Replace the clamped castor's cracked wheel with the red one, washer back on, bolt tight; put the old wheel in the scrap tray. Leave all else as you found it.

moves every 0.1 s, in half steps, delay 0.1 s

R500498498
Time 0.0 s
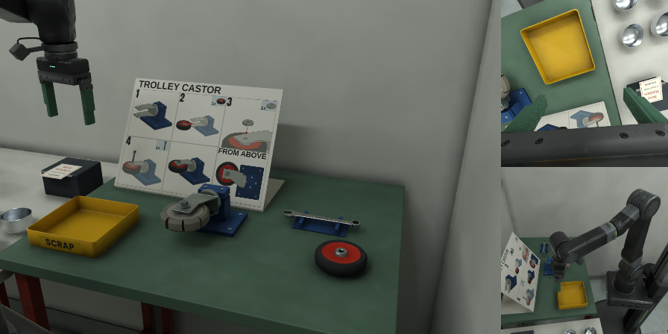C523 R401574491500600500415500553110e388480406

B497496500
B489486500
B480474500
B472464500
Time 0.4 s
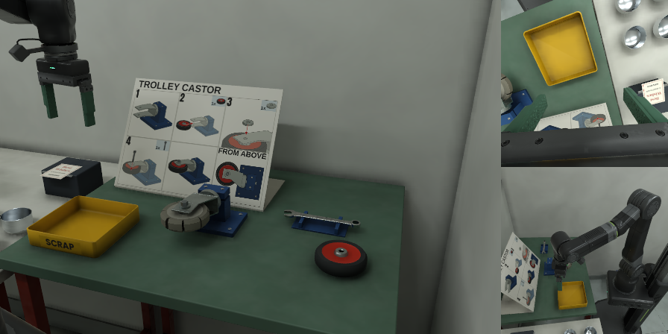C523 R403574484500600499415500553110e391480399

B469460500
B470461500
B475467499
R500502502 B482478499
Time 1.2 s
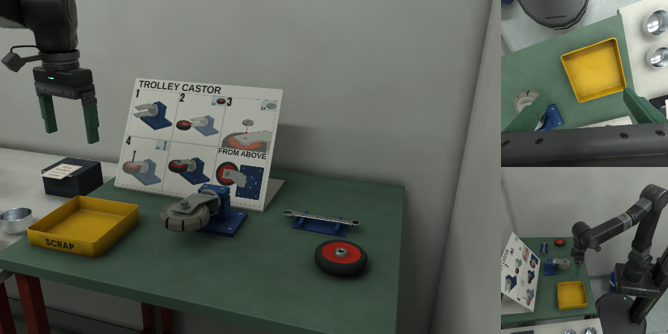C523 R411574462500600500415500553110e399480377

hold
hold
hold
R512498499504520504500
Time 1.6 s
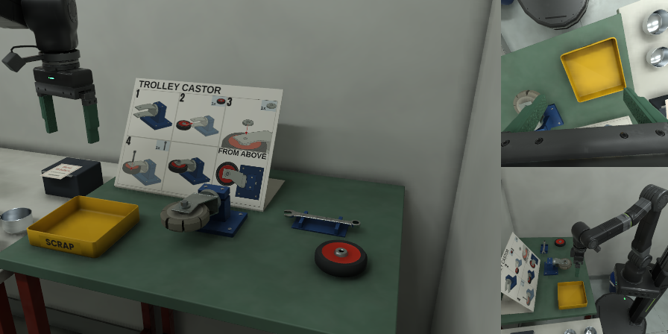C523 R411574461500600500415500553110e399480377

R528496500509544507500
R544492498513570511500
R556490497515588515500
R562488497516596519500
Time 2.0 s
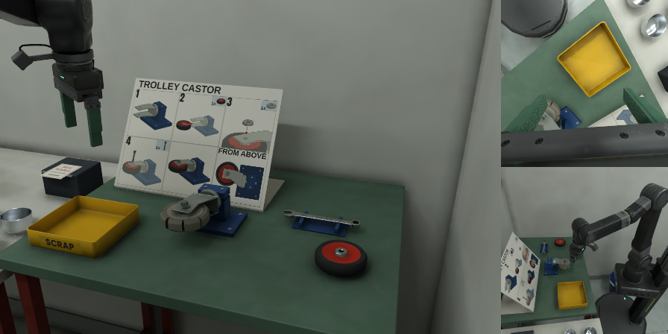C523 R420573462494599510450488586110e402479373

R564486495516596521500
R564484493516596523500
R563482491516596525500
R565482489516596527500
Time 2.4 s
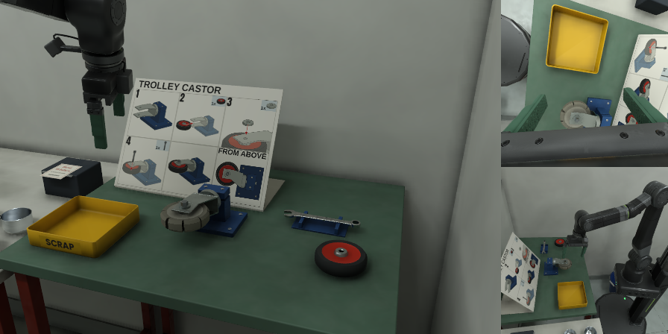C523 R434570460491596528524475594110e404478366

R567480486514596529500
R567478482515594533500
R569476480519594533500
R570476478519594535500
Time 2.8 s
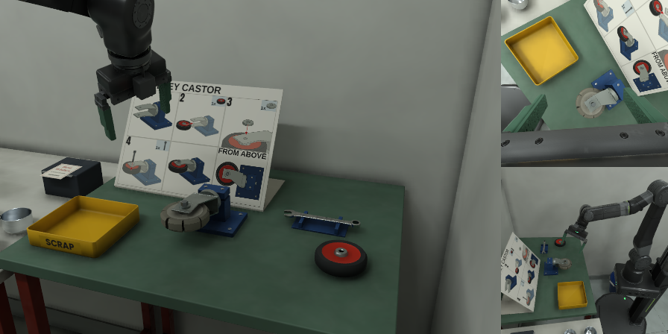C523 R449565457495589545584480550110e404477359

R566476476519588537500
R554480477517570531500
R539484481512550521500
R521492490507528511500
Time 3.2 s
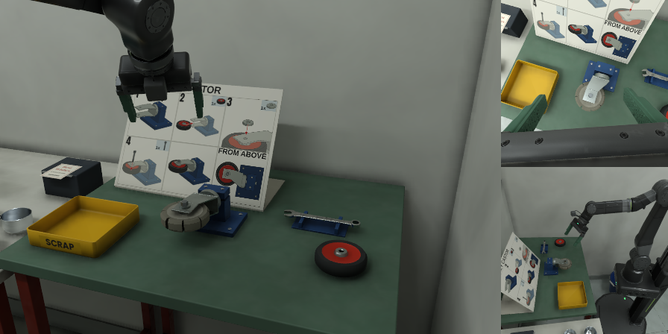C523 R461561452503582557600499497110e403476354

hold
hold
hold
hold
hold
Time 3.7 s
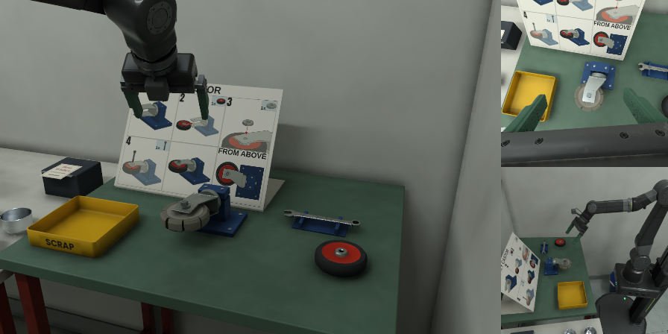C523 R462561452504582557600500493110e403476354

R500504498
R500514498e500514500
R500528500e500530498
R498540500e500540500
R498548500e502542502
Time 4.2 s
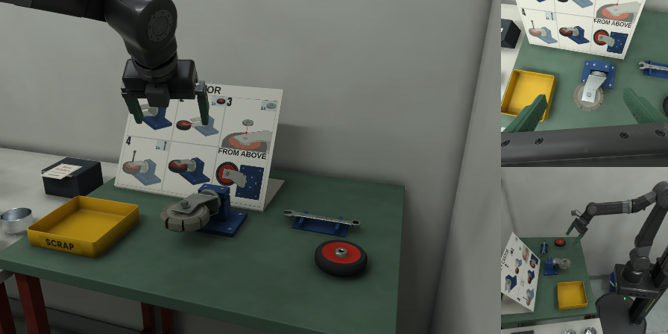C523 R462565452504582557600500493110e403482354

R500552500e502542504
R500544500e500542502
R500538500e500540498
R500536498e500540498
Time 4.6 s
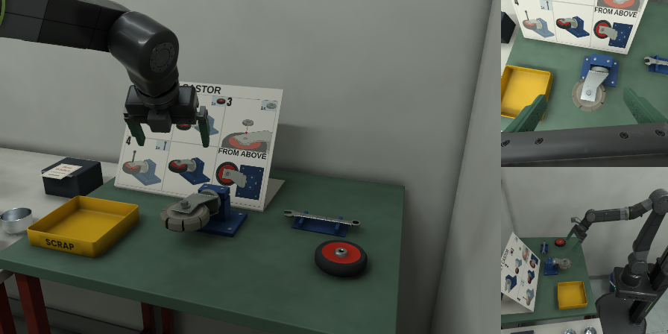C523 R462576452504582557600500493110e403491355

R500540498e500540500
R500540500e500540500
R498540500e500540500
R498538500e500540498
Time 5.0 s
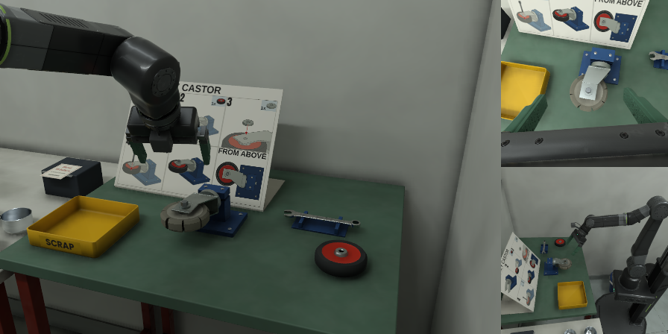C523 R462585452504582557600500493110e403500355

R500532498e498540496
R500522500e498536494
hold
hold
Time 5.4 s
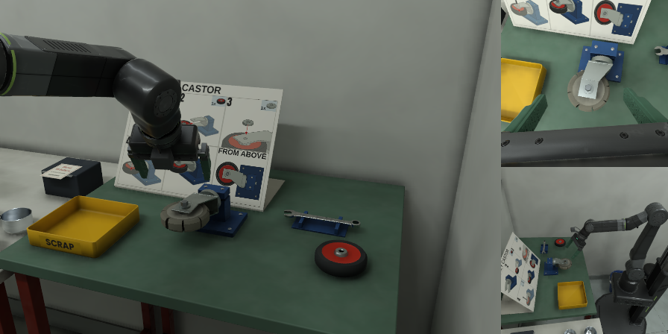C523 R462591452504582557600500493110e403507354

R500500498
hold
hold
R500512506485484491483
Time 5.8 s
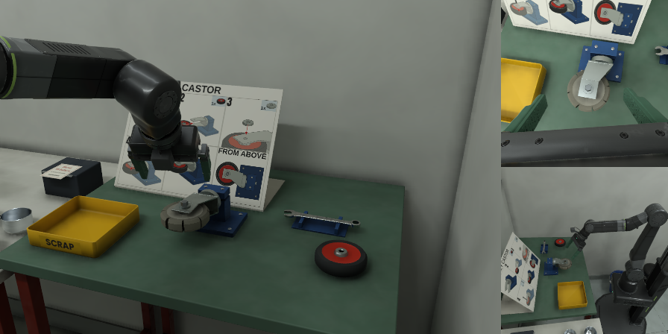C523 R462591452504582557600500493110e403507354

R503522512470468482466
R503526516464462481500
R503524512464460483460
R503524512465458487468
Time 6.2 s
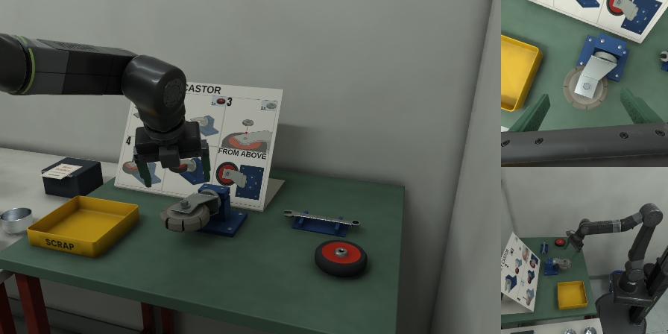C523 R463595454503592540598490517080e408508365

R503524512465458489473
R503524512465458491500
R503522510467460495490
R503522510474466498500
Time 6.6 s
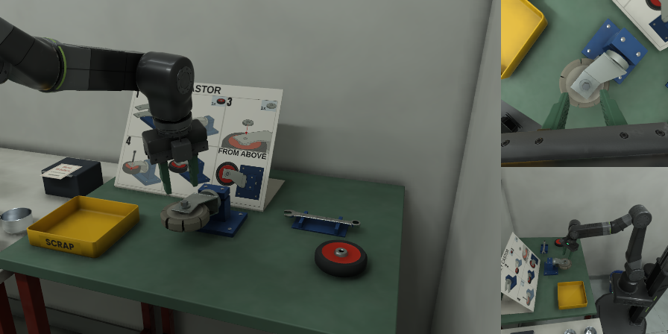C523 R464600457501599515586492550034e413511379

R502522506480474500497
R500524502486482499500
R498524500492490499500
R498524500
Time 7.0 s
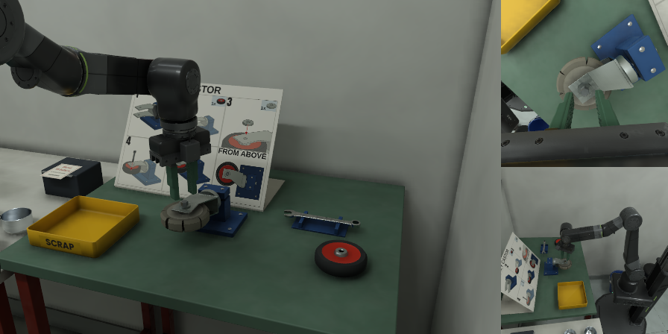C523 R464606459500600500576499565030e416514387

R500522500
R500512498500500500500
hold
hold
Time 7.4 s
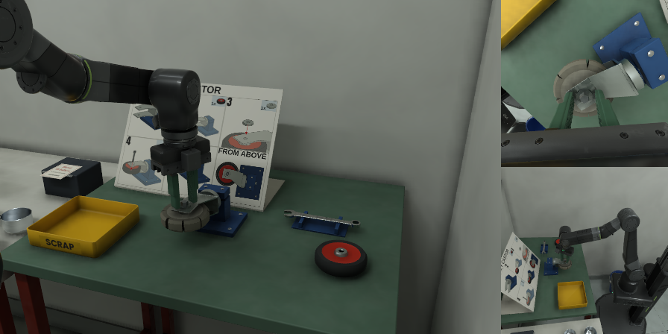C523 R464610459500600500575500566030e416515388

R500500498
hold
R500500498500500500470
R498498498
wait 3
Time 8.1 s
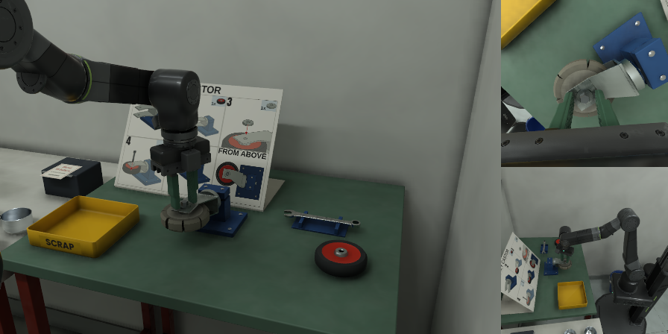C523 R464610459500600500575500566024e416515388

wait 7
R498498496
hold
hold
R498498496500454500500
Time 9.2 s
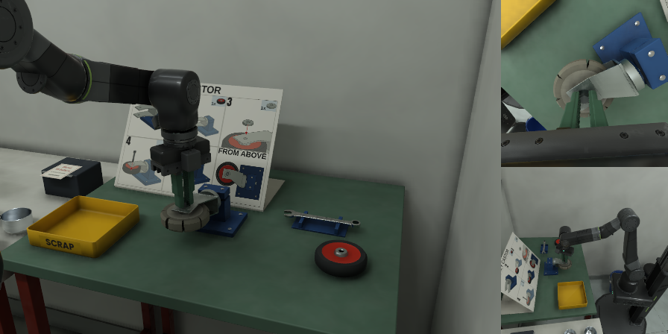C523 R464610459501600500575500566012e416515388

R498498496500410500500
R498498496500394500500
R498498496500392500500
R498498496500392500500
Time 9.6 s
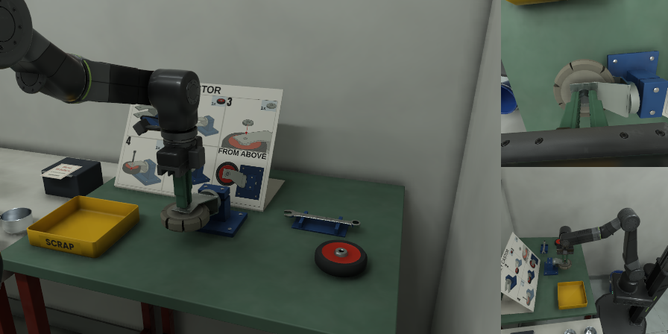C523 R464610459501600500512500599012e416515388

R498498496498392500500
R498498496498392500500
R498498496498392500500
R498498496498392500500
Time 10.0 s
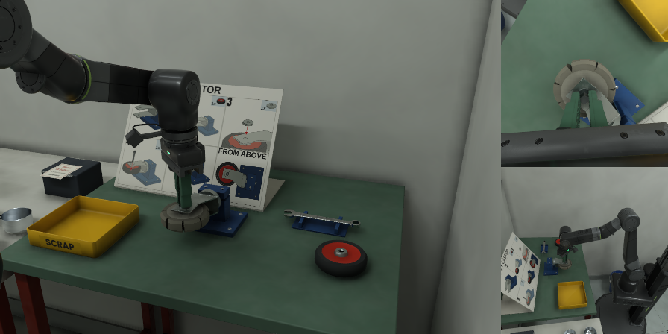C523 R464610459501600500437500577012e416515388

R498498496498392500500
R498498496498392500500
R498498498498392500500
R498498498498392500500
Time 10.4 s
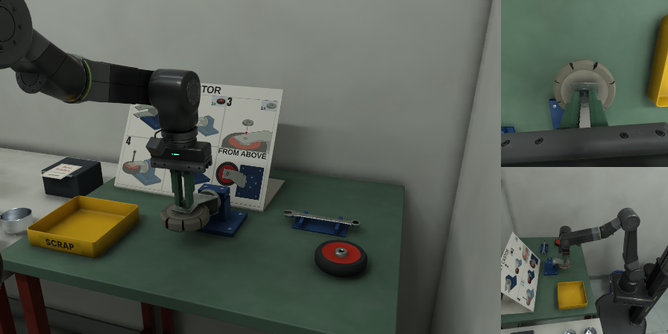C523 R464610459500600500400500508012e416515388

R498498498500392500500
R498498498500392500500
R498498496500392500500
R498498496500392500500
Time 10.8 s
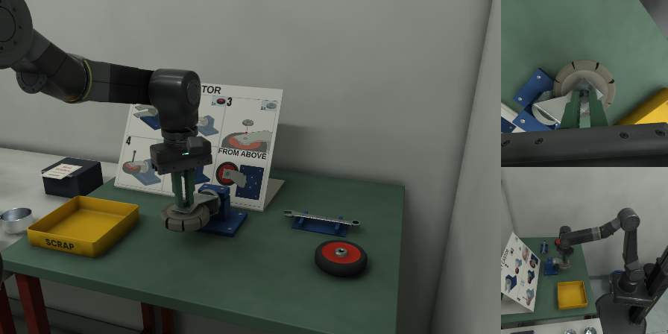C523 R464609459500600500426500433012e416515388

R498498496500392500500
R496498496498392500500
R496498496498392500500
R496498496500392500500
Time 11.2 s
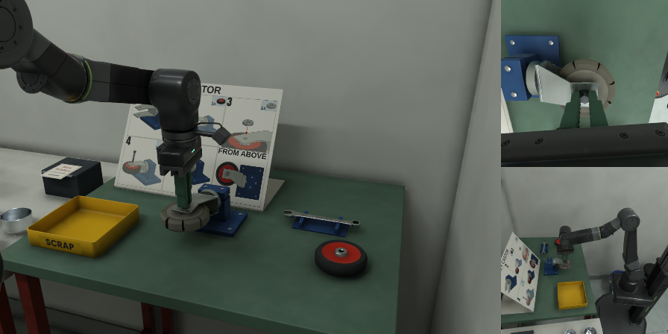C523 R464609459500600500497500400012e416515388

R496498496500392500500
R496498496498392500500
R498498496498398500500
R498498496500436500500
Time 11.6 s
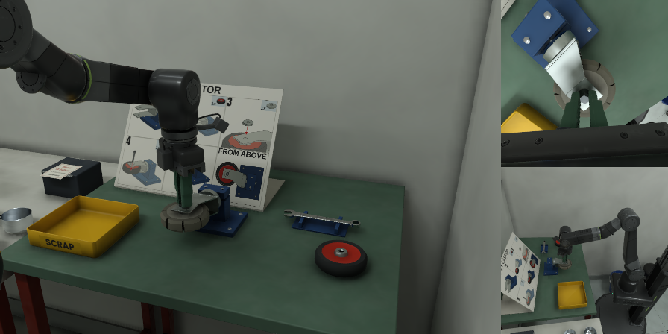C523 R464609459501600500569500427012e416515388

hold
R498498496498496500500
hold
hold
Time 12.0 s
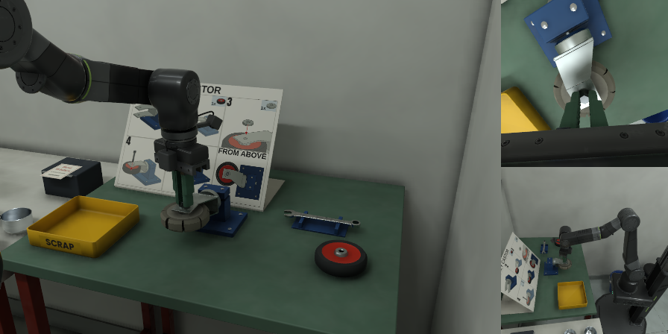C523 R464609459501600500576499434012e416515388

R498498496500500502511
hold
hold
hold
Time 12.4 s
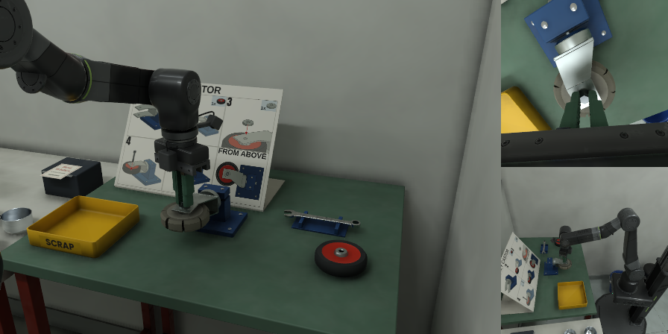C523 R464609459500600500575500434012e416515388

hold
R498498498
R498498498500506500500
R500498498500544500500
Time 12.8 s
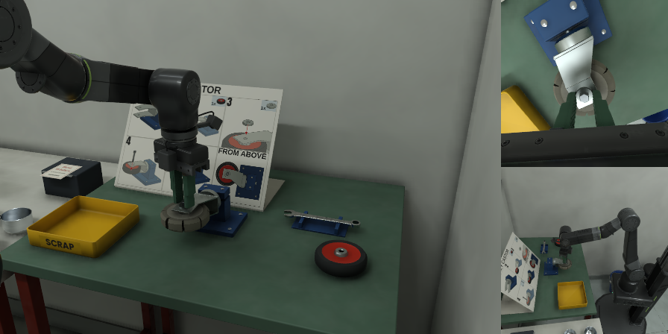C523 R464609459500600500574500433023e416515388

R500498498500584500500
R500498498500602500500
R498498498500606500500
R498498498500608500500
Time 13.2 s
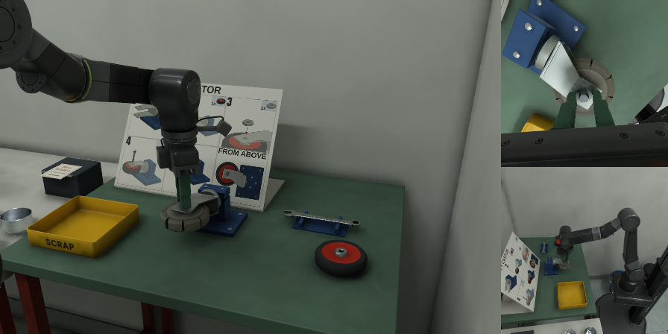C523 R464609459500600500513500401023e416515388

R500500498500606500500
R500500498500606500500
R500498498500606500500
R498498498500606500500
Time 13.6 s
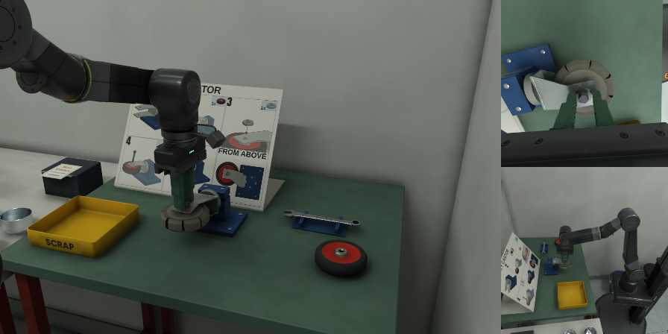C523 R464609459500600500437500422023e416515388

R498498498500606500500
R500498498500606500500
R500498498500606500500
R500500498500606500500
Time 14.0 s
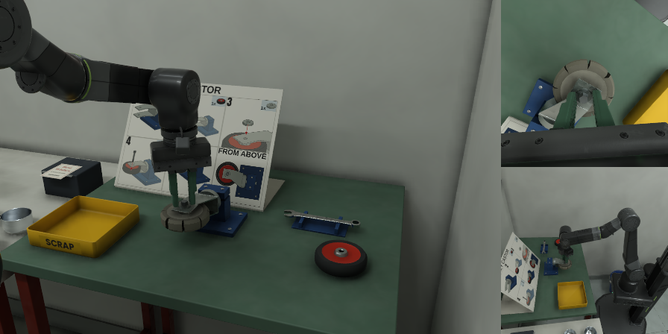C523 R464609459500600500400500491023e416515388

R498500498500606500500
R500498498500606500500
R500498498500606500500
R500498498500608500500
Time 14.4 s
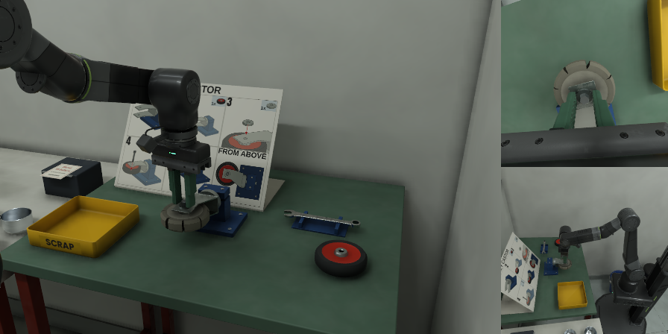C523 R464609459500600500424500566023e416515388

R498498498500608500500
R498498498502606500500
R500500498502606500500
R500500498500606500500
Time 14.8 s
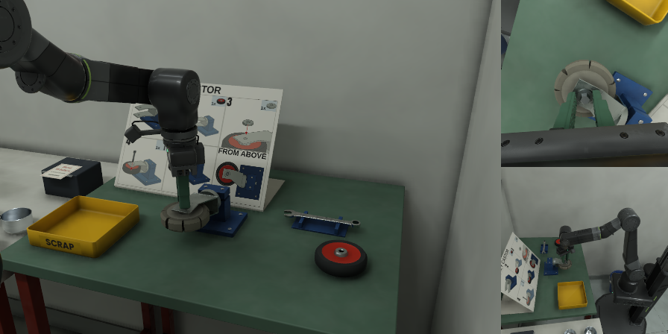C523 R464609458500600500496500600023e416515388

R500498500500606500500
R498498500500606500500
R498498498500606500500
R500498498500606500500
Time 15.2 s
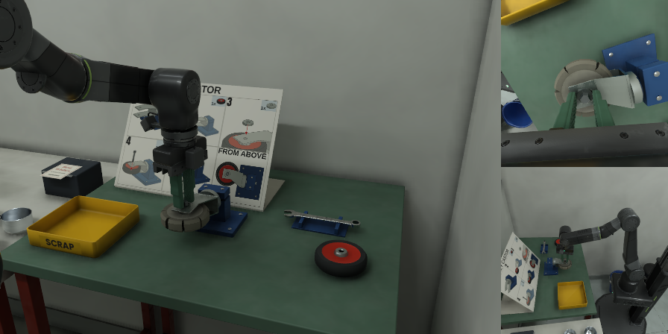C523 R464609459500600500569500572023e416515388

R500498498500598500500
R500500498500562500500
hold
hold
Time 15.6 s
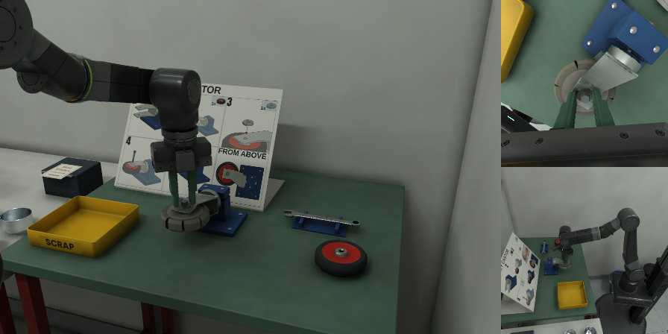C523 R464609459500600500594500533023e416515388

R498498496500500498477
hold
hold
hold
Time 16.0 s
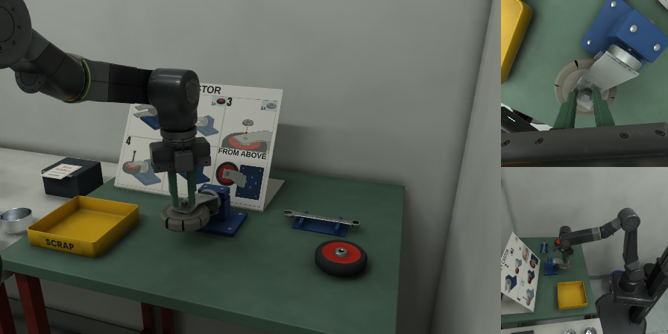C523 R464609459501600499594500533016e416515388

hold
hold
R498498498500492500500
R498498498500454502500
R498498498500414502500
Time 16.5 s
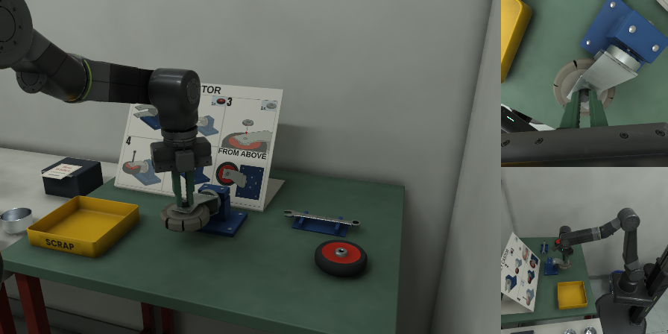C523 R464609459501600500592500539012e416515388

R498498498500394500500
R496498498500392500500
R496498498500392500500
R496498496500390500500
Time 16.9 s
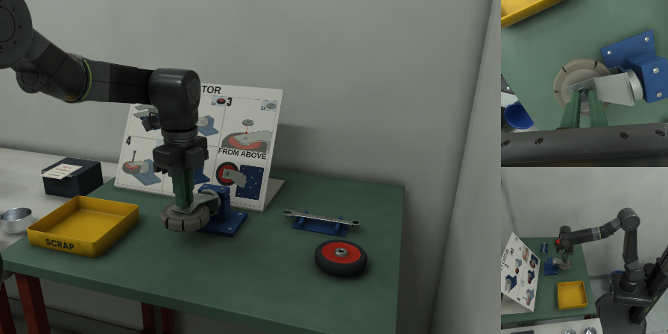C523 R464609459501600500539500592012e416515388

R496498496498390500500
R496498496498390500500
R496498496498390502500
R496498496498392502500
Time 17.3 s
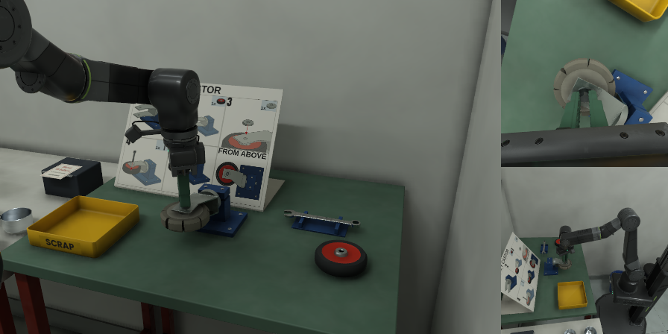C523 R464609459501600501458500591012e416514387

R496498496498392500500
R496498496498390500500
R496498496498390500500
R498498494498392500500
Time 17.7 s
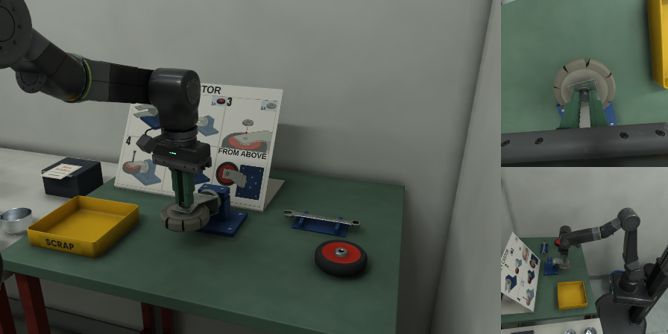C523 R464609459501600501405500531012e416514388

R498498494498392500500
R498498494498390500500
R498498496498390500500
R498498496498392500500
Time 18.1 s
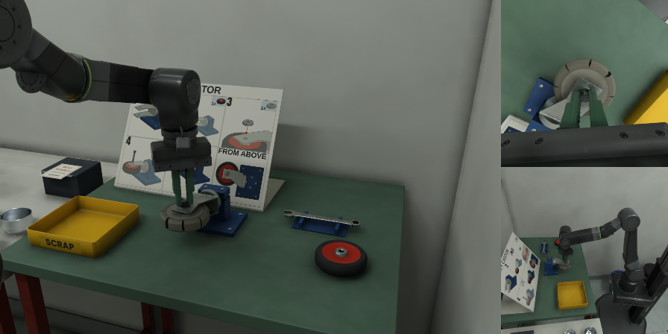C523 R464609459500600501412500452012e416515388

R498498496498392498500
R498498496498390498500
R498498496500390500500
R498498496500390500500
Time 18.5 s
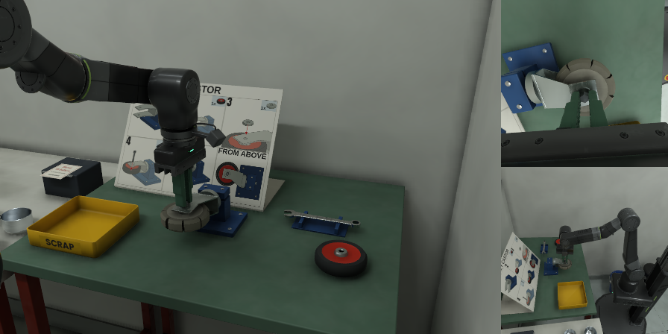C523 R464609459501600500475500403012e416514388

R500498496498390500500
R500498496498392500500
R500498496500392500500
R498498498500400500500
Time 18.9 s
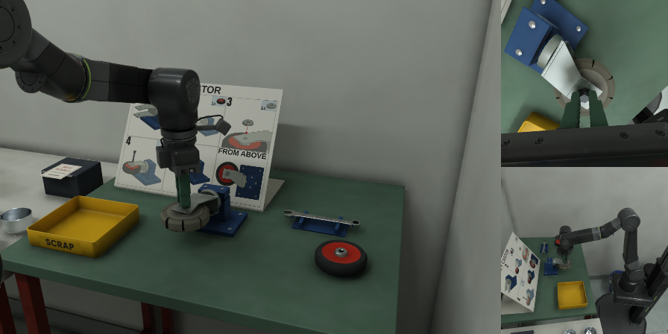C523 R464609459500600500554500416012e416514387

R498498498500436500500
hold
hold
hold
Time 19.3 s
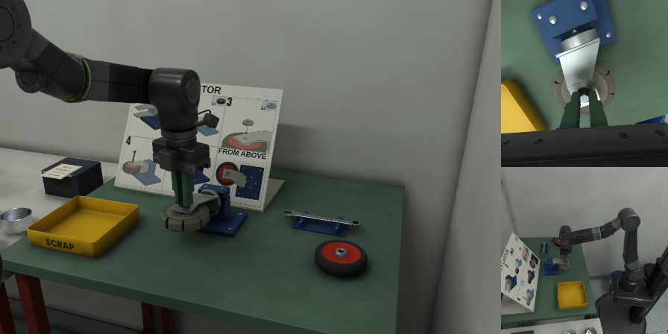C523 R464609459500600500582500443012e416514387

R498498498500500500511
hold
hold
hold
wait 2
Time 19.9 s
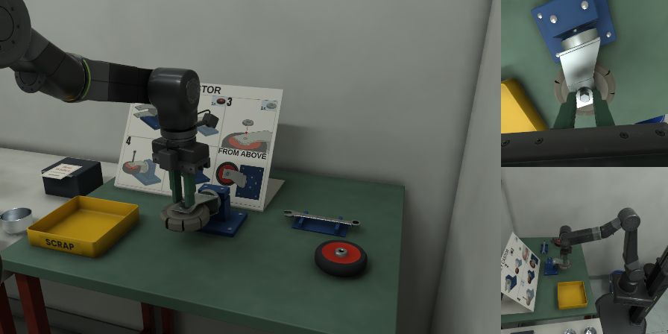C523 R464609459500600500582500443023e416514387

R500500498500526500500
R500500498500568500500
R500498498500596500500
R500498498500604500500
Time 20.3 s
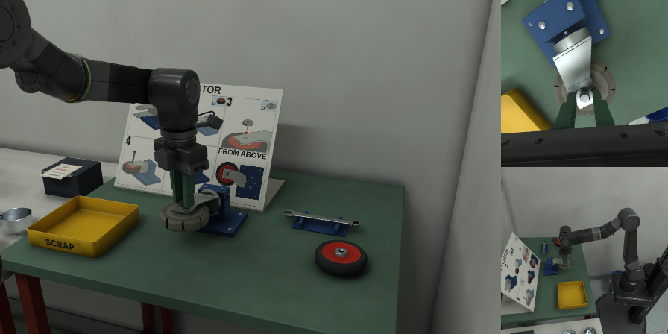C523 R464609459500600500559500419023e416515388

R500498498500606500500
R500498498500606500500
R498498498500606500500
R498500498500606500500
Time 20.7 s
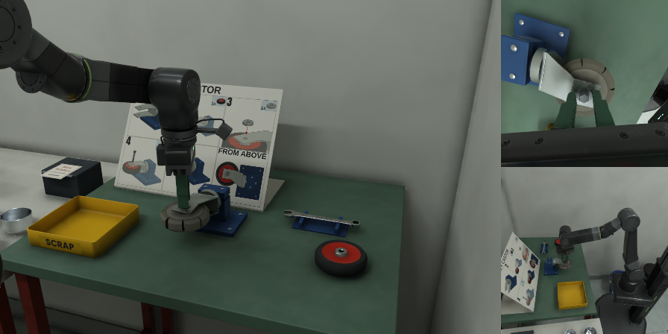C523 R464609459500600500483500401023e416515388

R498500498500606500500
R500498498500606500500
R500498498500606500500
R500498498500608500500
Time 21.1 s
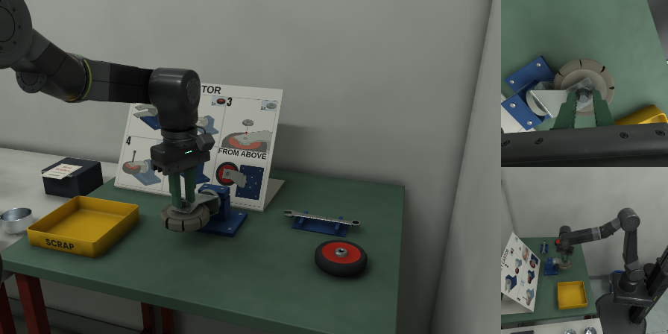C523 R464609459500600500417500444023e416515388

R500498498500608500500
R500498498500606500500
R498500498500606500500
R498500498500606498500
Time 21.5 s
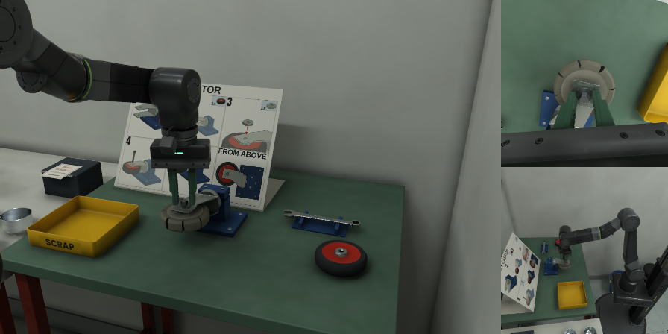C523 R464609459500600500402500521023e416515388

R498498498500606498500
R500498498502606500500
R500498498502606500500
R500498498500606500500
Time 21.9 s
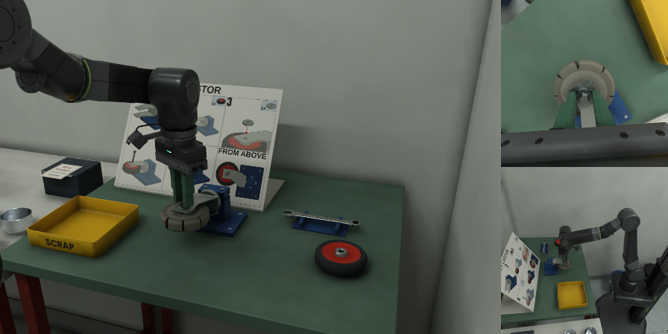C523 R464609459500600500448500585023e416515388

R500498498500606500500
R500500498502606500500
R498500498502606500500
R498498498500606500500
